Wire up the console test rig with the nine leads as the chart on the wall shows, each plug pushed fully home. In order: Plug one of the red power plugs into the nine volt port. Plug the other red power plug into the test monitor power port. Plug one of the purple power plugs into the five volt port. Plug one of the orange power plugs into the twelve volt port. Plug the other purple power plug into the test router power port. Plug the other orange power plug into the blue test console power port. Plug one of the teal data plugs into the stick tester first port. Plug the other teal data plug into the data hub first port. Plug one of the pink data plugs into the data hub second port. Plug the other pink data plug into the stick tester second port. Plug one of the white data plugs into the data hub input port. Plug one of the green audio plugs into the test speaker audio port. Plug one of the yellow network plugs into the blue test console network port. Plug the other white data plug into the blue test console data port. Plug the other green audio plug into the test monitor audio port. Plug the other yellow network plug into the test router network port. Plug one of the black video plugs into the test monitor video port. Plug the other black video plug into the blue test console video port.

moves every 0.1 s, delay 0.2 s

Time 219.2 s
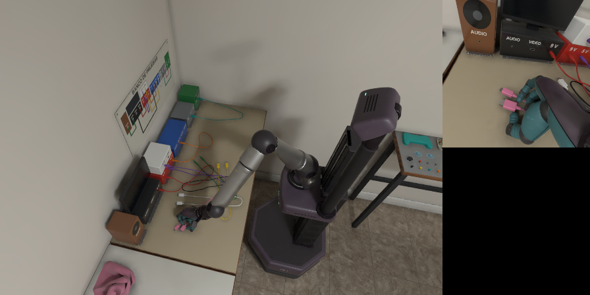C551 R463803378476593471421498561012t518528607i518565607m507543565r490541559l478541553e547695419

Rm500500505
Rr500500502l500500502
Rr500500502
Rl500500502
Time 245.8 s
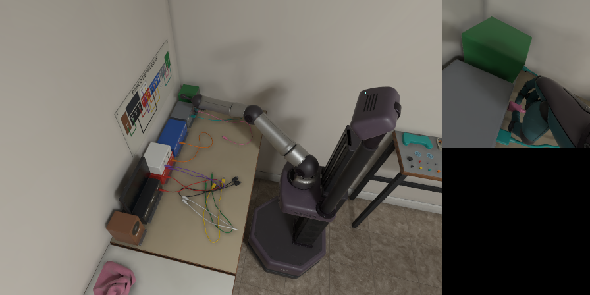C551 R466795566477597505530502596005t516533606i518560609m507545563r490543556l478542551e545726488

hold
Rt503515493i503484490m500500501r500499501l500500501
R499499499500501500500t505524485i505476481m500499502
R499499499499501500500t506530479i507472475m500500501
R498499498r499501500
R497499498499502500500i507471475m500501499r499501499
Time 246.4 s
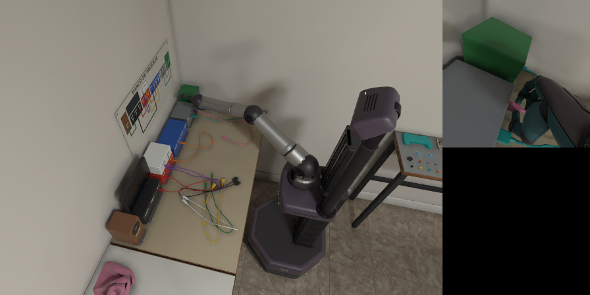C551 R466795566477597505530502595005t515533606i518560609m507545564r490542557l478542551e545726488

R496499498m500500499l500500499
R495499499500503500500
R494498499
R493499498500502501500
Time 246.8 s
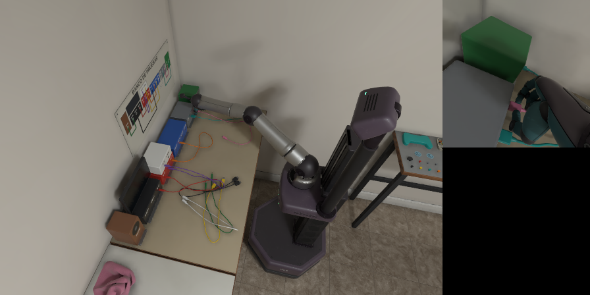C551 R466795566477597505531503595004t515534606i518561609m507545563r490543556l478542552e544728488

R493499498500502501500
R493499498500503501500
R492498498
R491499498500502501500
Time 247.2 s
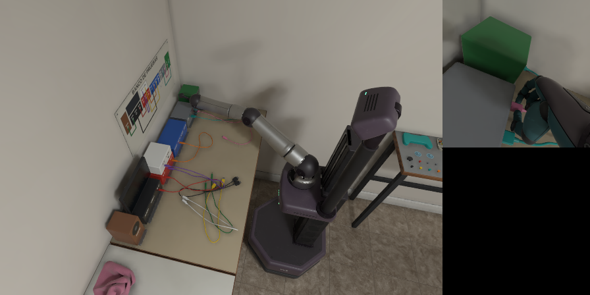C551 R465795566477597506534503594004t513535606i518562609m507545563r490543556l478542551e543731488

R491499498500502501500
R492499498
hold
hold
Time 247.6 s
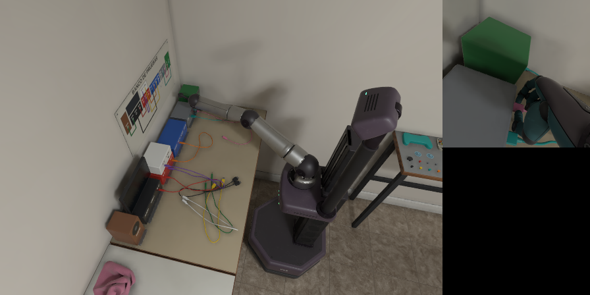C551 R464795566477597506537502593003t511535606i518562609m507545563r490543556l478542551e541734487

hold
hold
hold
hold
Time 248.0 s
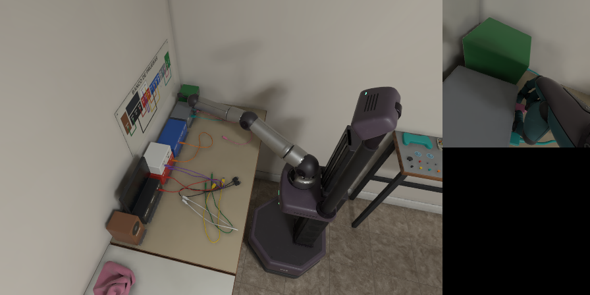C551 R463795566477597507538502592003t511536605i518562609m507545563r490543556l478542551e540736487

R495498497503500499500
R494498497505500499500
R493498497505500499500
R494499498
R495499498
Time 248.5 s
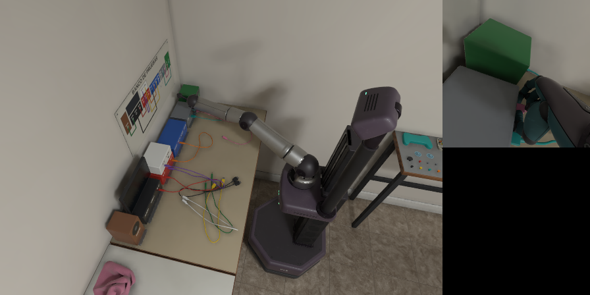C551 R463795566478597509538500592003t511536605i518562609m507545563r490543556l478542551e539736486

R495499498
hold
hold
hold
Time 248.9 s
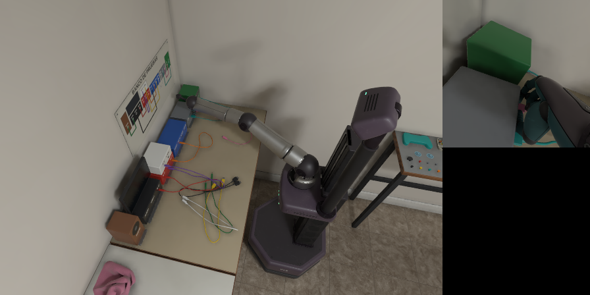C551 R462795566479597511539498592003t511536605i518563609m507545563r490543556l478542551e539737486

hold
R499499499495494502500
R502500500489489503500t509521486i506474482
R503499500489490503500t503508496i502490495
R502499499493493502500t499499500i500501500
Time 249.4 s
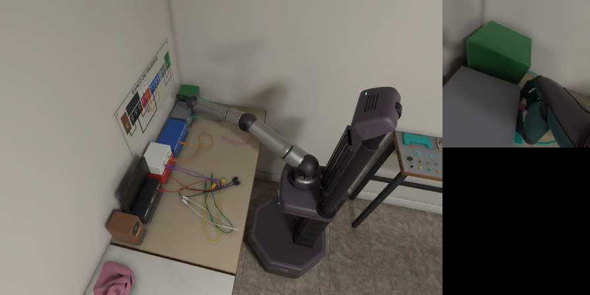C551 R462795566478597510538499593003t511536605i518563609m507545563r490543556l478542551e539737486

Rt499497500i500504500
Rt499495500i499506500
hold
Ri500502500
